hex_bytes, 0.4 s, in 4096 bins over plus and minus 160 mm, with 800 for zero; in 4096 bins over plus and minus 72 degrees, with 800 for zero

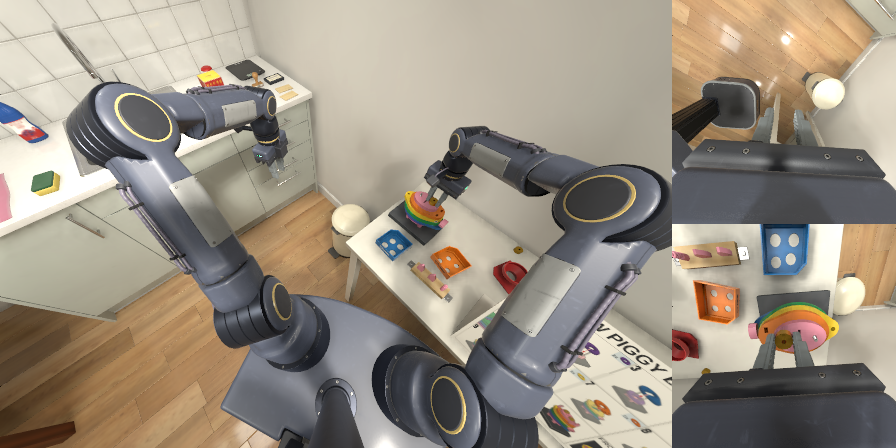R 317 571 449, 0 100 0, -66 0 75, 24. L -190 530 538, 0 100 0, 37 0 93, 29. Base. Camera 749, 0 85 53, 100 0 0

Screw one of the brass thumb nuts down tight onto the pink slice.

7547F780B800800800FF1800800800800800800BD9800800800
